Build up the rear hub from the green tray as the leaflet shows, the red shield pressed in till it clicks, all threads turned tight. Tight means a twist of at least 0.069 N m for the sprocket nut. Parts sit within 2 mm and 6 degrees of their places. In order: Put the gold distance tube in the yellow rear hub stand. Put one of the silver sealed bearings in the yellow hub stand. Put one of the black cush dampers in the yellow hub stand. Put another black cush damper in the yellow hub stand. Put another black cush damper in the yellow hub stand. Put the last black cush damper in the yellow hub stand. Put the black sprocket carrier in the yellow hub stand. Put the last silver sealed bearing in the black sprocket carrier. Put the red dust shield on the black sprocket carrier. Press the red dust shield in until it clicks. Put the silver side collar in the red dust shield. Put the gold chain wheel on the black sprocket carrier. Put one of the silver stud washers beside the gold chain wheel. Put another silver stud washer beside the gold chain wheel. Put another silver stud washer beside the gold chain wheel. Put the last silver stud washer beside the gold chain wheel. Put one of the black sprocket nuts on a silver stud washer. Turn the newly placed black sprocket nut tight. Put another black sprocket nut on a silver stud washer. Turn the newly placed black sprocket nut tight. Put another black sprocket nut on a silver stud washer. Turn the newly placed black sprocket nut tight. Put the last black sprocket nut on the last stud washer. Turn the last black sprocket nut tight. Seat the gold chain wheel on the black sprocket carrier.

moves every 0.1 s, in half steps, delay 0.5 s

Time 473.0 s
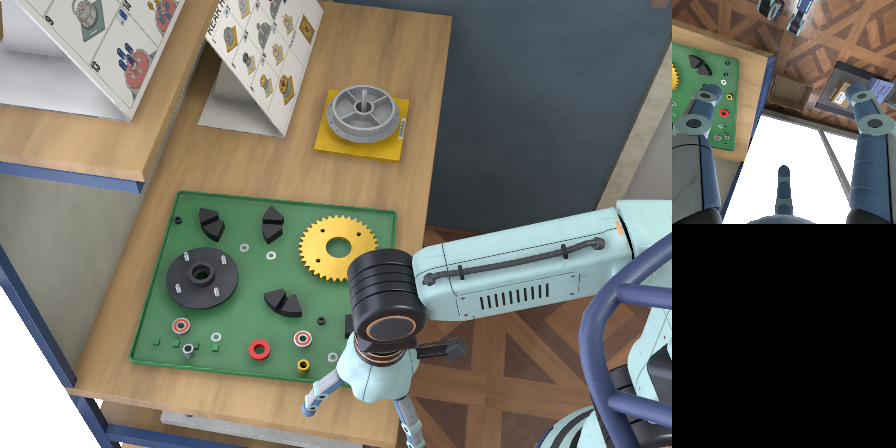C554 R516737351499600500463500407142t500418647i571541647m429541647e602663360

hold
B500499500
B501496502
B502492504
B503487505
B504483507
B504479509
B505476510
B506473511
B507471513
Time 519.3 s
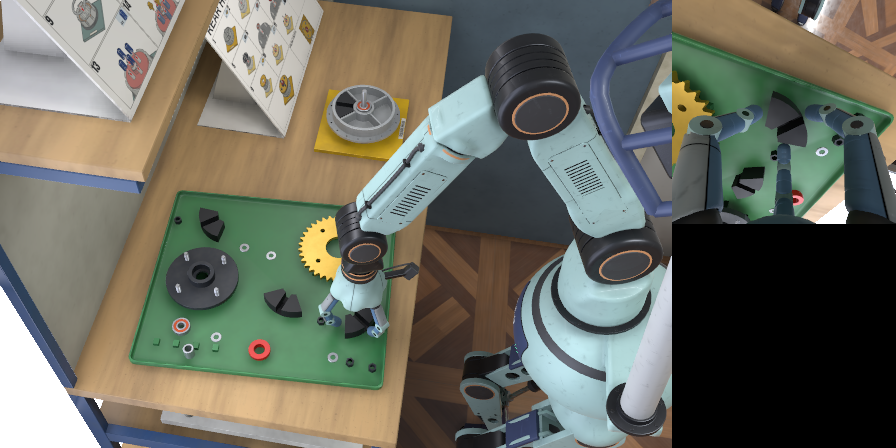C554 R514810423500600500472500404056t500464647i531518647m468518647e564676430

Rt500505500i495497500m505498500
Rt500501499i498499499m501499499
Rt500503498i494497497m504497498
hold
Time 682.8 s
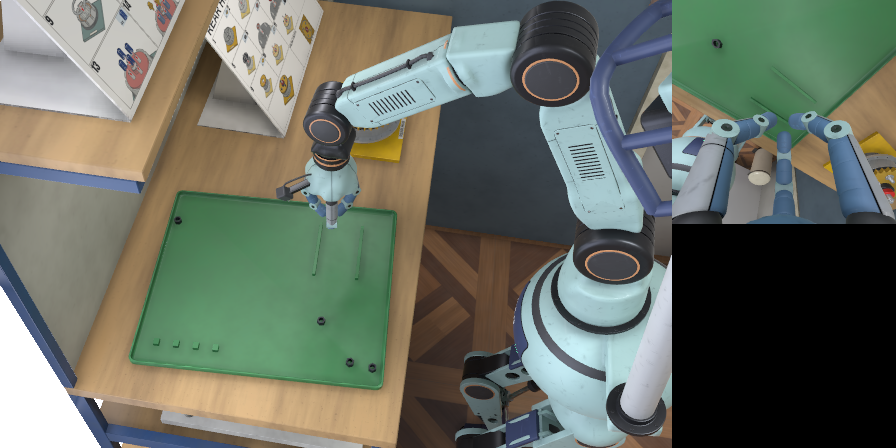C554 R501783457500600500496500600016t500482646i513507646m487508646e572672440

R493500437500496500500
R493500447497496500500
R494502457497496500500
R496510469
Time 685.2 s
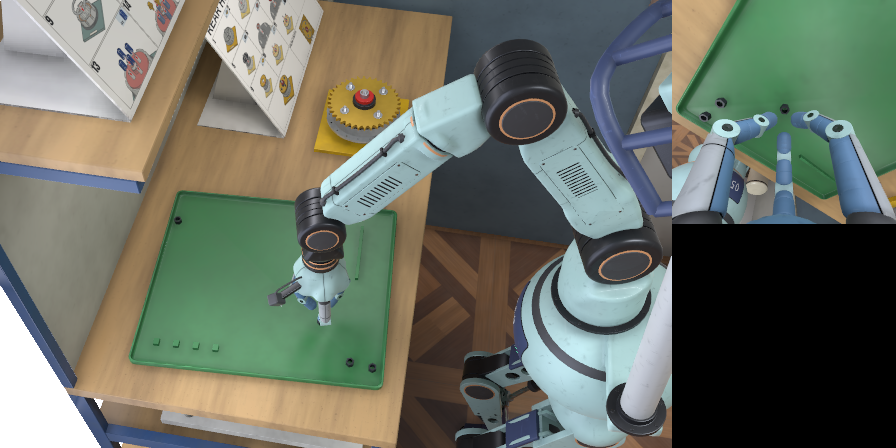C554 R498802422500600500486500599019t500482647i515509647m485509646e561679429

R500516500
hold
hold
Rt500505500i496497500m504498500
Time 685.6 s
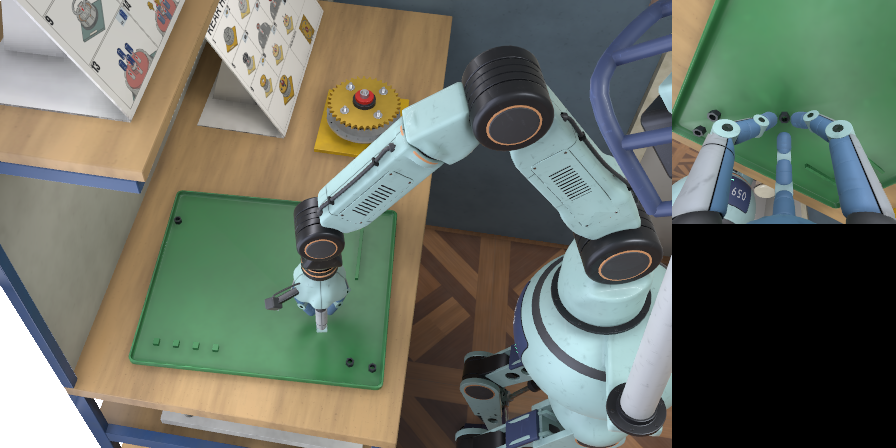C554 R497808422500600500494500600019t500482647i515509647m485509646e557682429

hold
Rt500505500i496497500m504497500
R500502500t500505500i495497500m504497500
Rt500501500i499500500m501499500
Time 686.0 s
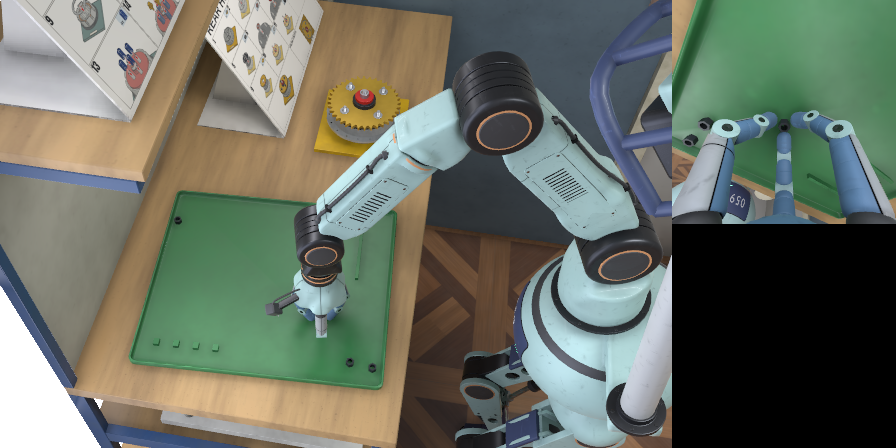C554 R497811422500600500494500600019t500482647i515509647m485509646e554683429

Rt500504498i495497497m505497497
Rt500506496i491495494m509495494
Rt500509495i489494493m511494493
hold
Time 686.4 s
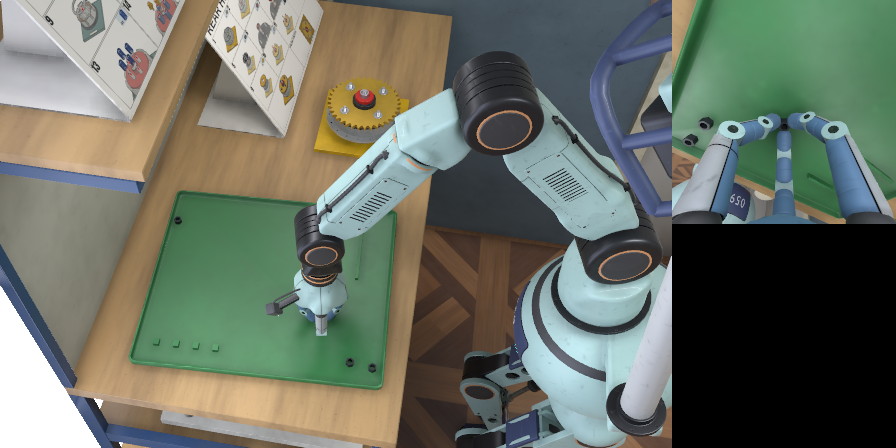C554 R497811422500600500494500600011t500487647i512507647m488507647e555683429

hold
R503482513500486500500
R507460529500466500500
R514430555500440500500
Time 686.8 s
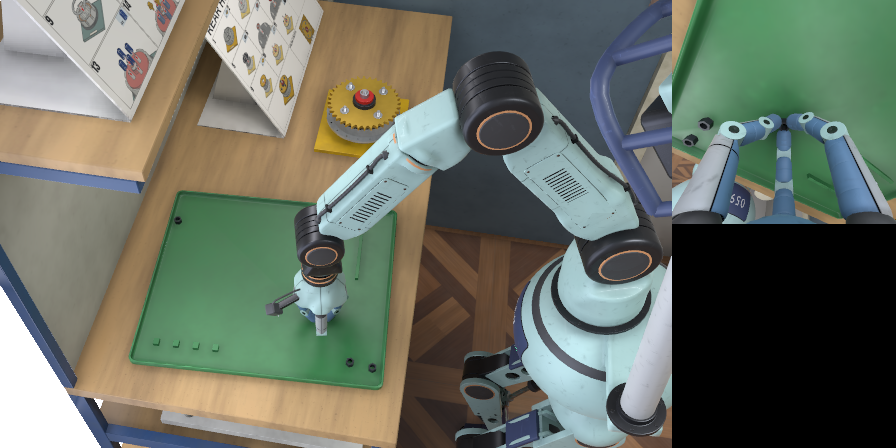C554 R497812422500600500494500600008t500488646i511506646m489506646e554683429

R519408579500414500500
R528412604500400500500
R532432618500396500500
R532460627501392499500
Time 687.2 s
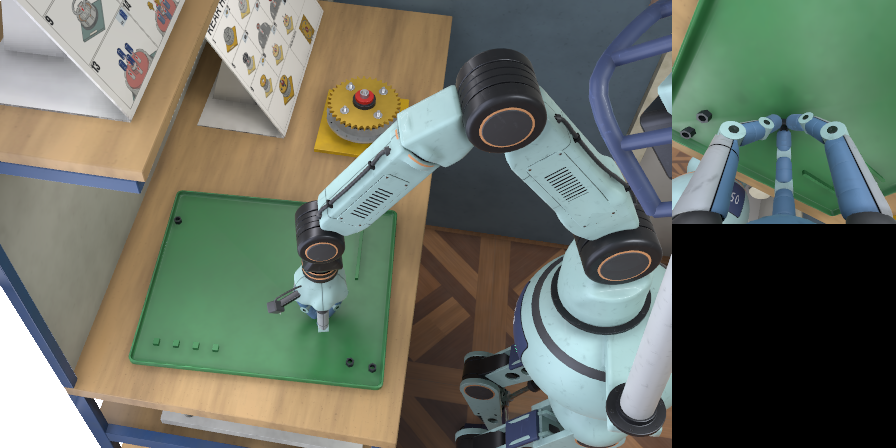C554 R498809424500600500486500599008t500488646i510506646m489506646e556682430

R532486627501394499500
R532498629501392499500
R533500628501392499500
R533500628501392499500
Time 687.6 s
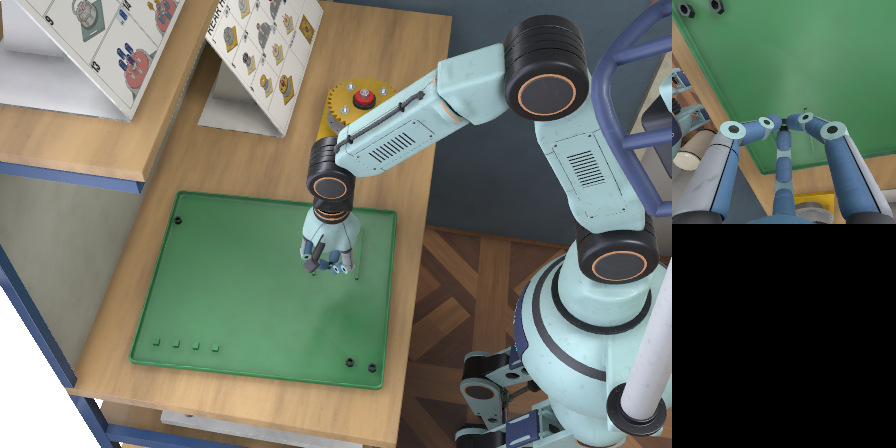C554 R502791443499600499429500570008t500488646i510506646m489506646e568674436

R532502627501394501500
R532502629501392501500
R532502629503394500500
R530502628503394500500
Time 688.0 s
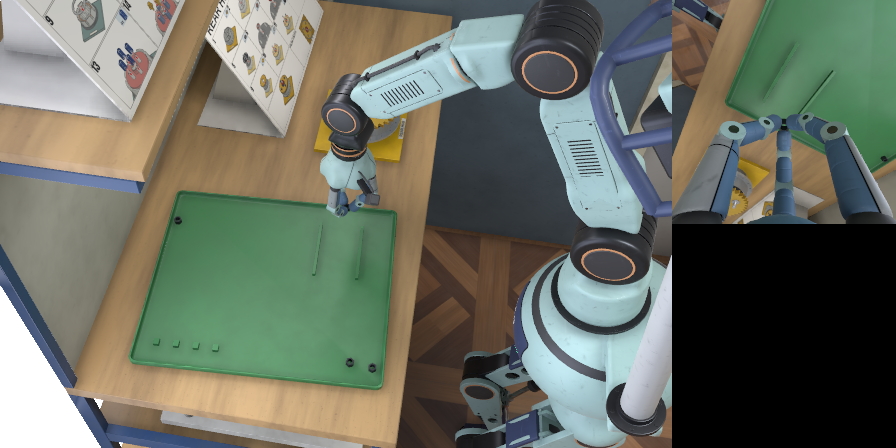C554 R509787472499600499400499496008t500488646i510506646m489506646e573672443

R532502627503392500500
R530502612503396500500
R524500594503404500500
R516500563503428500500
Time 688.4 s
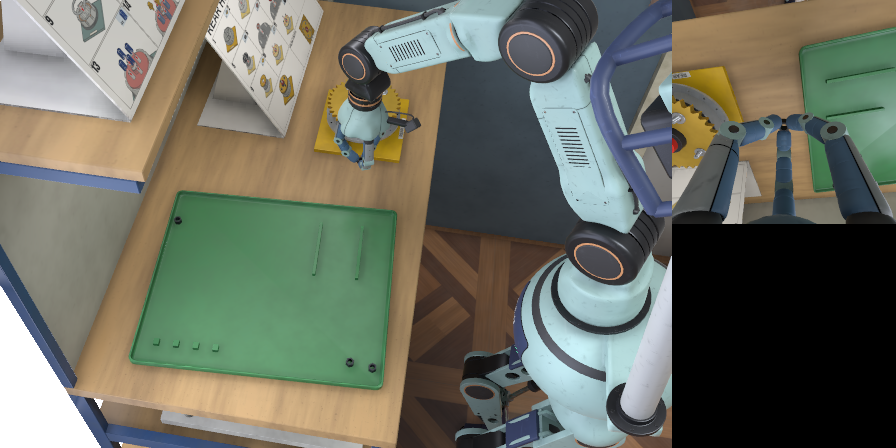C554 R516787500499600499434498425008t500488646i510506646m489506646e573675454

R508502539503454500500
R503502516501478499500
R501502504
R500508500501500501500
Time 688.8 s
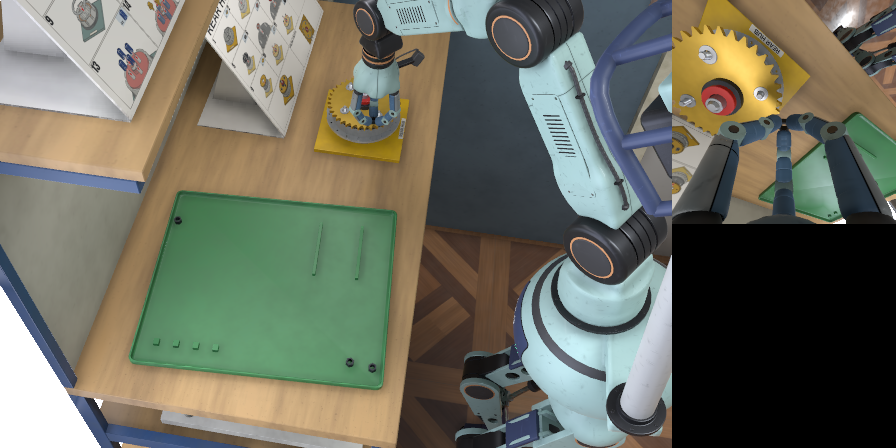C554 R522788525499600499507499400008t500488646i510506646m489506646e571681467

R500514500
hold
hold
Ri491494495m510495495
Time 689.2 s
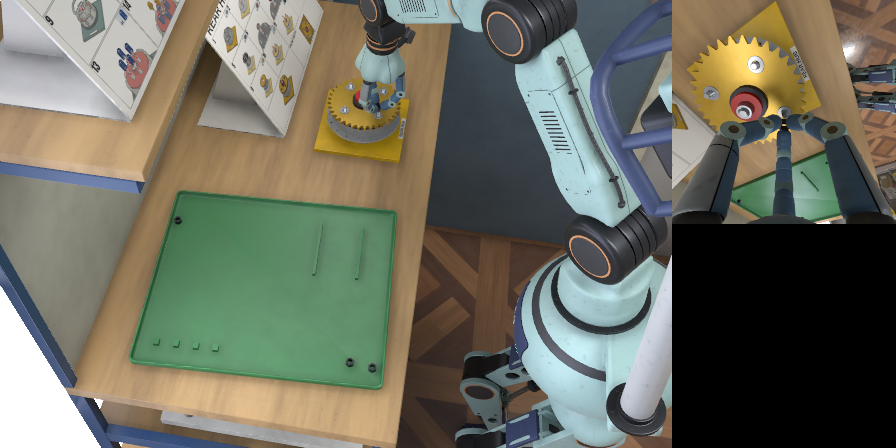C554 R523788533500600500537500407008t500488646i510506646m489506646e571684472

hold
hold
hold
hold
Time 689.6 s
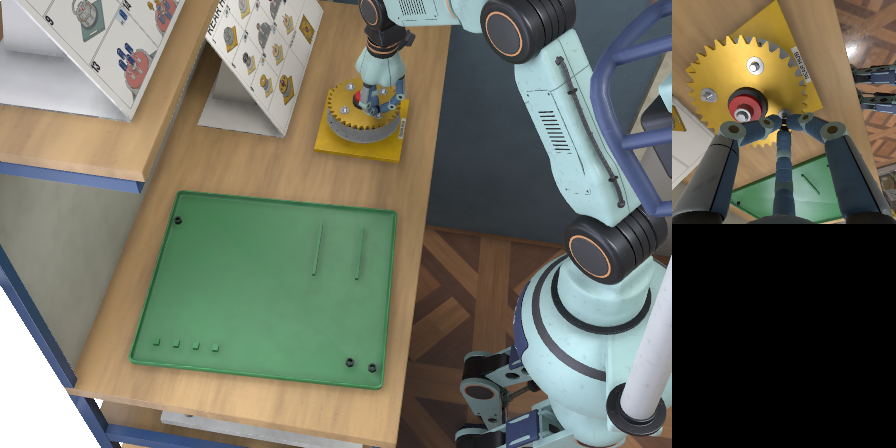C554 R523790533499600500537501407008t500488646i510506646m489506646e570684472

R501500501
R503502500499500499500
R504502502
hold
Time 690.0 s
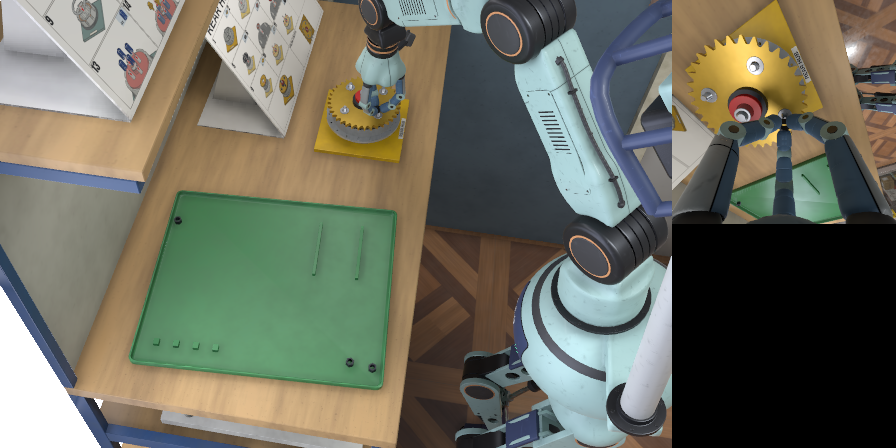C554 R523790533499600500537501407008t500488646i511506646m489506646e570684472

R501502501
R500506500
R500510500
R500510500
R500508500
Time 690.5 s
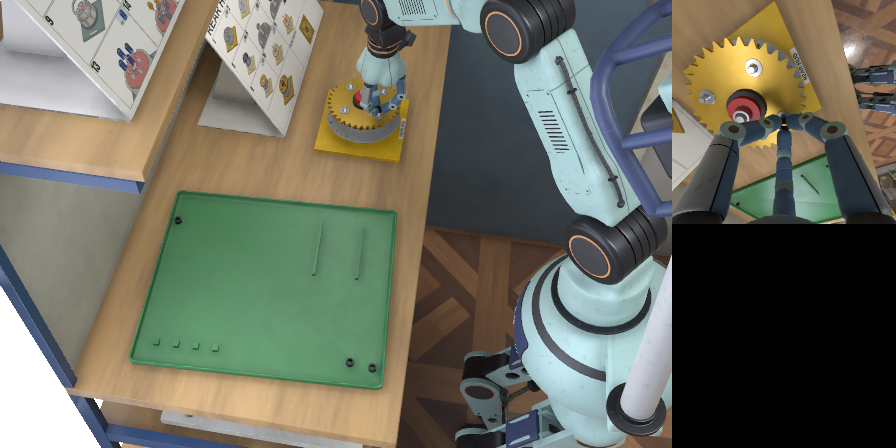C554 R524790533500600500537500407008t500488646i511506646m489506646e570684473

R500506500
hold
hold
R500504500500524500500
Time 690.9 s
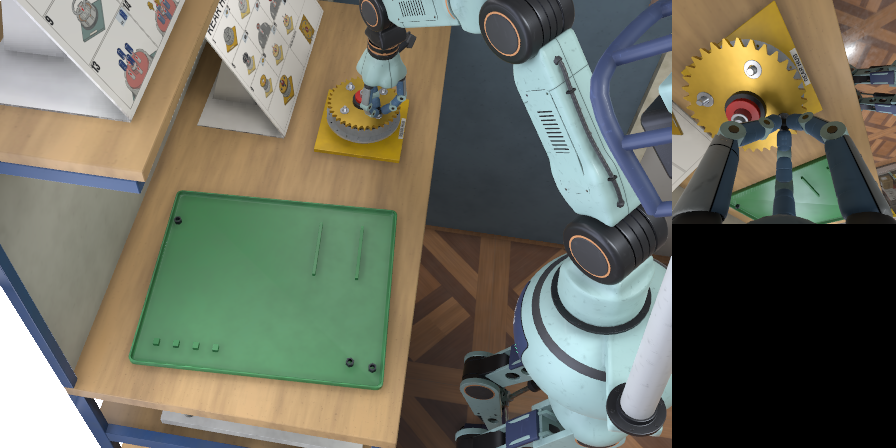C554 R524791533500600500537500407008t500488646i511506646m489506646e570685473

R500504500500550500500
R500504500500576500500i490495495m509493495
R500504500500596500500
R500504500499606499500
R500504500499608499500
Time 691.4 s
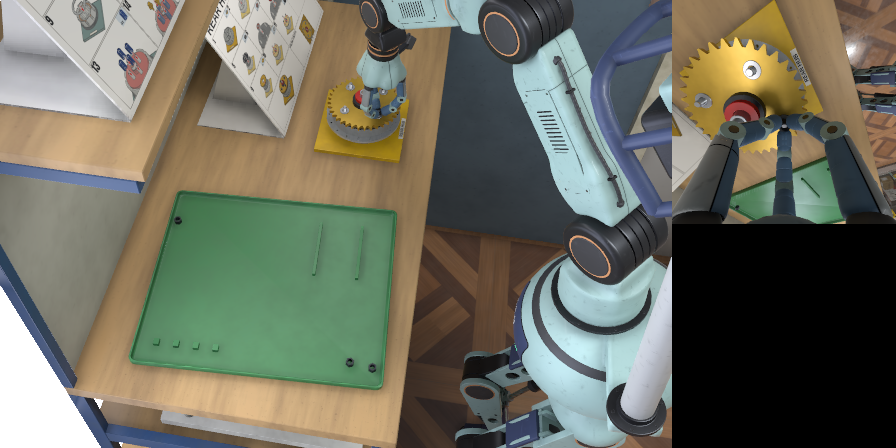C554 R524792533500600500537500407008t500488646i511506646m490507646e570685474

R500504500500610500500
R500504500500608500500
R500504500500608500500
R500504500499610499500i489496494
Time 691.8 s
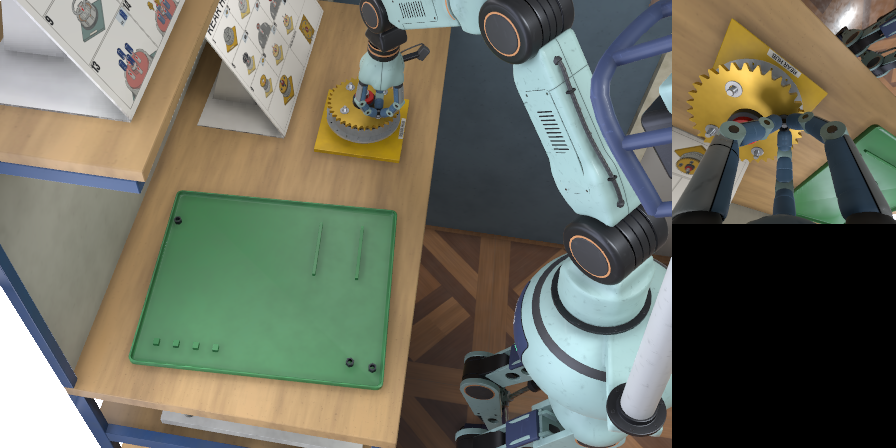C554 R524792533499600500483500401008t500488646i511505646m490507646e570685473

R500502500499610499500
R500502500500608500500
R500504500500608500500
R499504501500608500500
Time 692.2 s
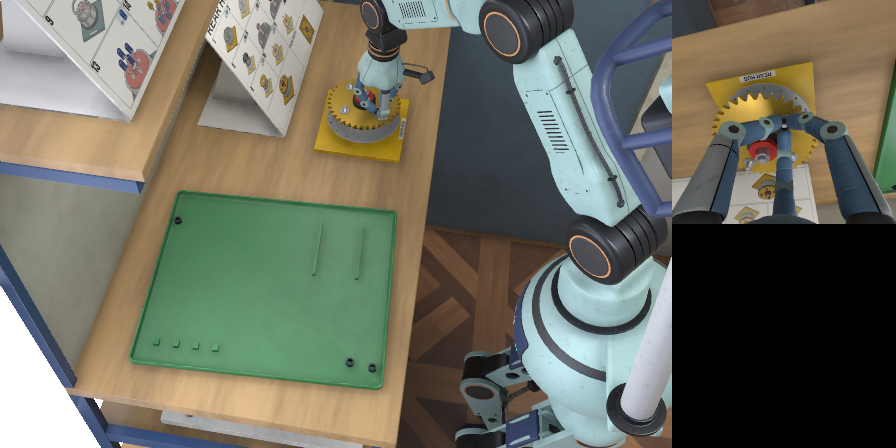C554 R524792533499600500417500444008t500488646i511505646m490507646e570685473

R499502501500610500500
R500502500500610500500
R500502500500608500500
R499502501500608500500
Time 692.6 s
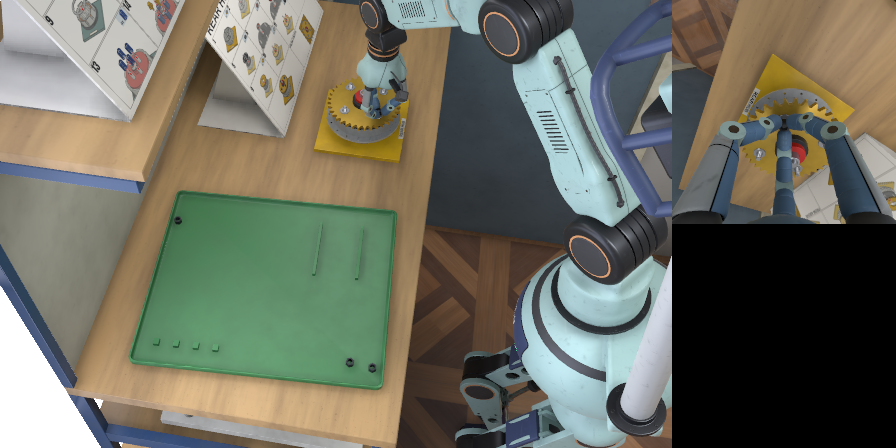C554 R524792533500600500403500523008t500488646i511506646m490506646e570685473

R501502501500610500500
R501502501500608500500
R500502500500610500500
R500502500500606500500
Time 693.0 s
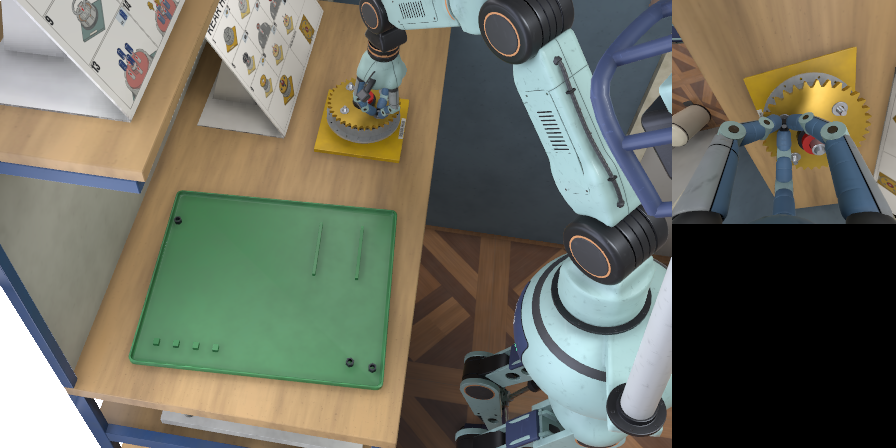C554 R524792533499600500450500587008t500488646i511506646m489506646e570685473

R501502501500608500500
R501502501499608499500
R500502500499608499500
R500502500500608500500
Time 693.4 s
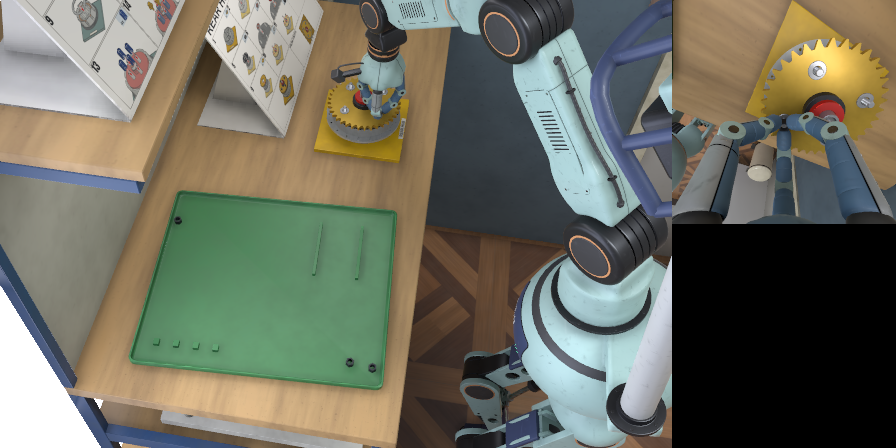C554 R524792533499600500530500595008t500488646i511506646m489506646e570685473

R500502500500608500500
R500502500500602500500
R500502500501562499500
hold
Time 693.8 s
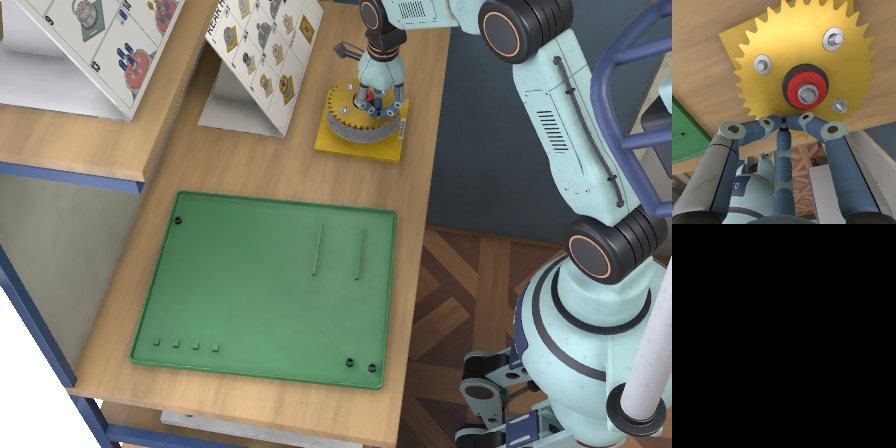C554 R524792533500600500590500544008t500488646i511506646m489506646e570685474

R500502500500502500500
hold
Rt500506497i493496497m507495496
R500500500500494500500t500502499i498499499m502498499
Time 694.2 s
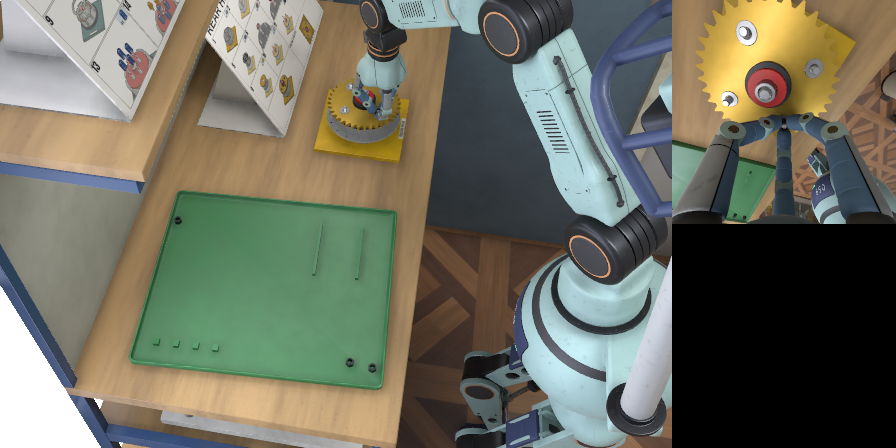C554 R524792533499600500594501466008t500488646i510506646m489506646e570685474

R500498500500488500500t500499500i501501500m499501500
R500498500500472500500t500497500i502501500m498501500
R500498500500450500500
R500498500500424500500
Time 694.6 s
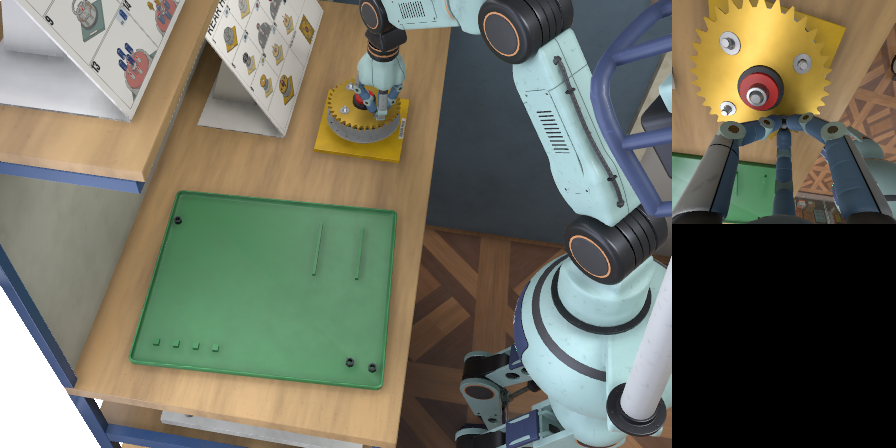C554 R524792533499600500590501457008t500488646i510506646m489506646e570685474

R500498500500404500500
R500500500500396500500
R500500500500394500500
R500500500500394500500
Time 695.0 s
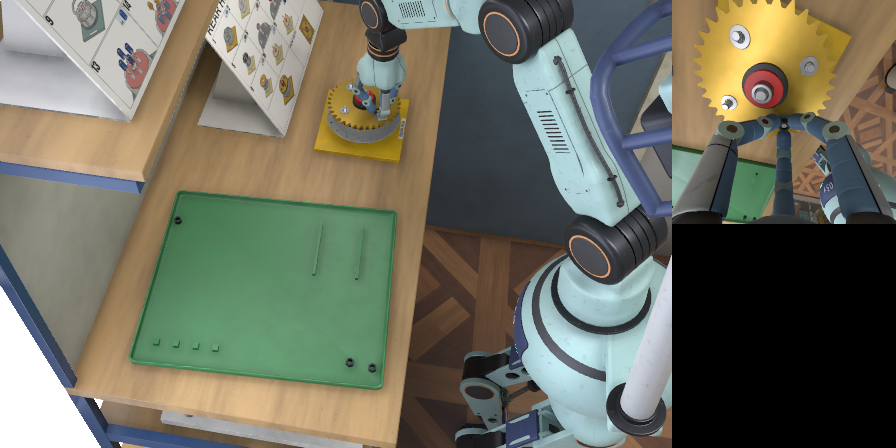C554 R524792533500600500596500473012t500486646i512507646m487507646e570685473

R500500500499394501500m499501500
R500500500499394501500t500499500i501501500
R501500501500392500500
R500500500500392500500
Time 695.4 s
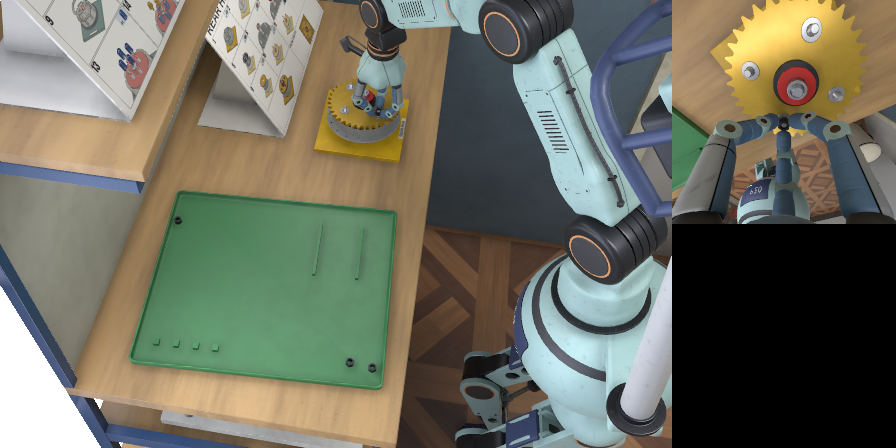C554 R524792533500600500590500543014t500485646i513507646m487507646e570685473

R500500500500392500500
R500500500500394500500
R500500500500396500500
R500500500500394500500
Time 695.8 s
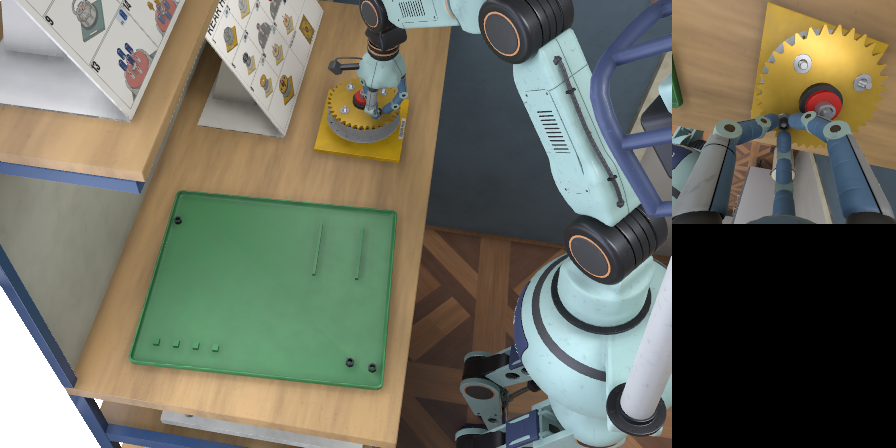C554 R524792533499600500532500595015t500485646i513507646m486508646e570685473

R500500500500392500500
R500500500499396501500
R500500500499394501500
R500500500500392500500
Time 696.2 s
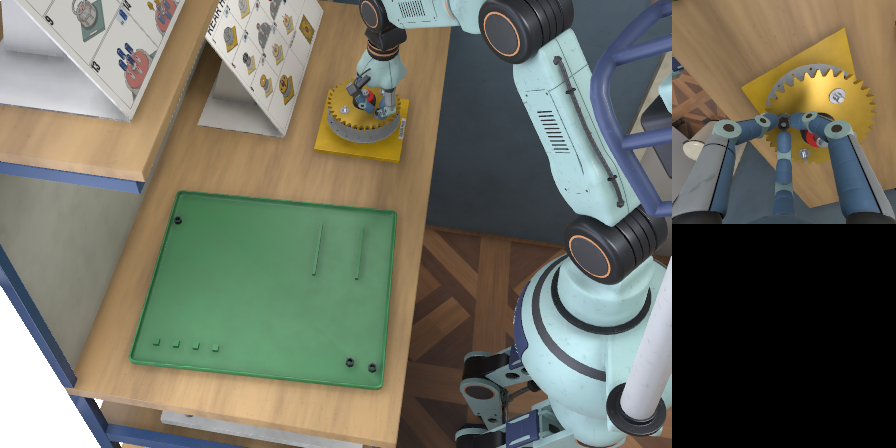C554 R524792533500600500453500588016t500484646i514508646m486508646e570685473

R500500500500394500500
R500500500500394500500
R500502500500396500500
R500500500500394500500
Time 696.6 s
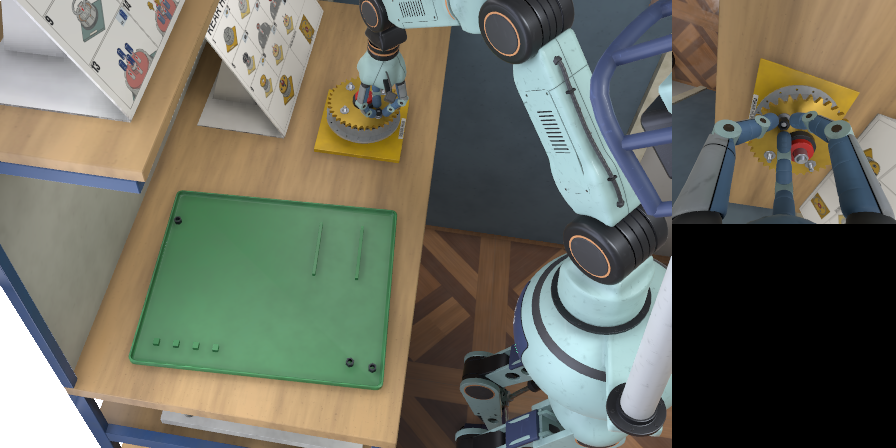C554 R524792533499600500404500527016t500484646i514508646m486508646e570685473

R500500500501394501500
R500500500501394501500
R500500500500398500500
R500502500500424500500
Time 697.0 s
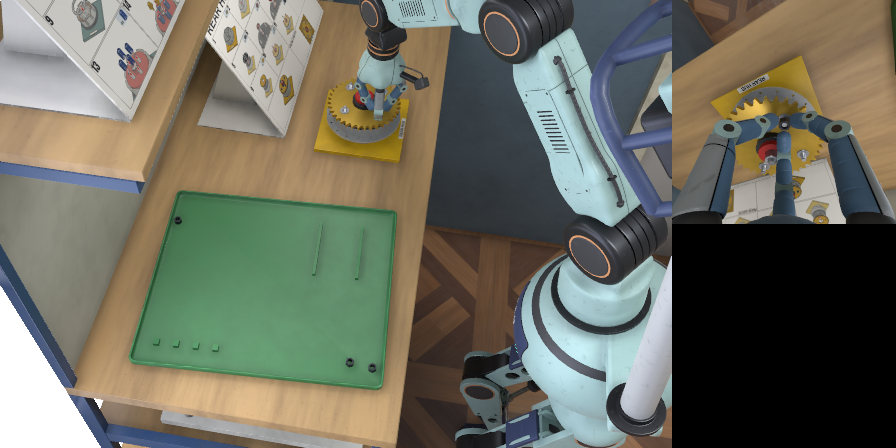C554 R524792533500600500414500449016t500484646i514508646m486508646e570685474

R500504500500452500500
R500504500500478500500
R500504500500492500500
hold
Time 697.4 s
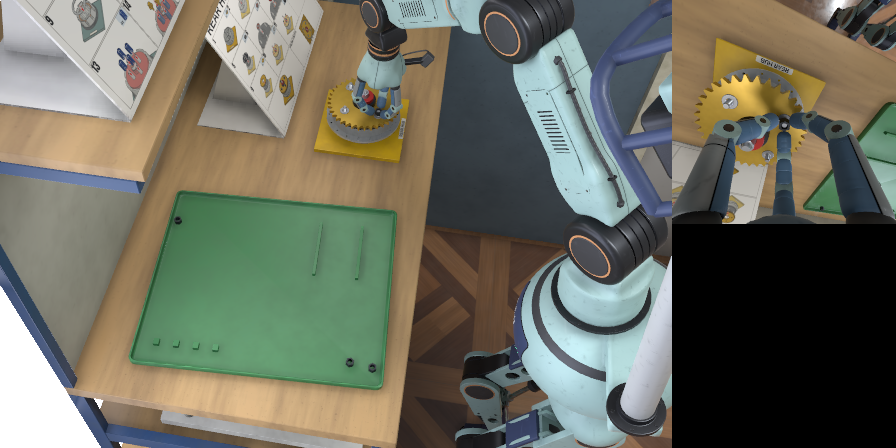C554 R524792533499600500477500403016t500484646i514508646m486508646e570685473

hold
hold
R500500500500502500500t500504500i497498500m503498500
R500500500500506500500
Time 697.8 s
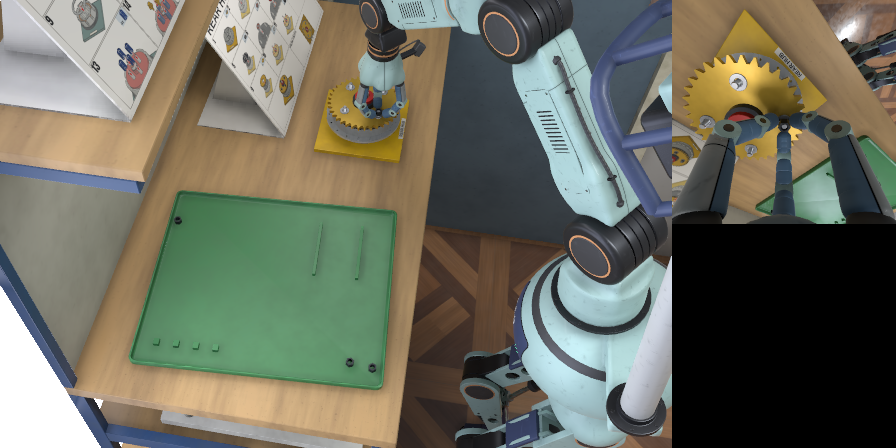C554 R524792533500600500509500400016t500484646i514508646m486508646e570685474

R500500500500510500500i496498500m504498500
R500500500500518500500i496498500m504498500
R500500500500538500500i498499498m503498498
R500500500500558500500t500505497i494496496m506496496
R500502500500580500500t500508496i490495494m510493494
